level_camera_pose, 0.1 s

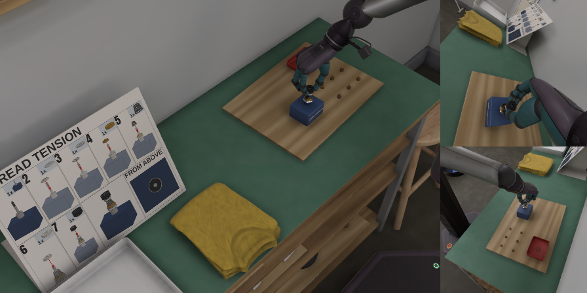R 238 1075 1121, 0 100 0, -94 0 -34, 15, tips 16 31 124, 24 61 125, 6 61 125, -10 43 56, -22 42 51. Base. Camera 1186, 0 76 65, 100 0 0
R559769530500600500406500466015t500500500i500500500m500500500r500500500l500500500 B500500500

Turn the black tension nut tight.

R560769530500600500407500463014t500499500i500501500m500501500
